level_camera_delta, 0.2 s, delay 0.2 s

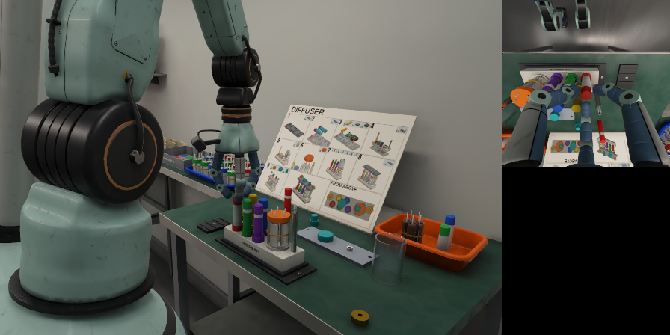R -28 240 709, 0 100 0, -16 0 99, 24, tips 0 -20 146, 18 10 147, -17 10 146. Base. Camera 360, 0 25 97, 100 0 0

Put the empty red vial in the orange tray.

R500506500500500500501t500500500i501500500m500499500
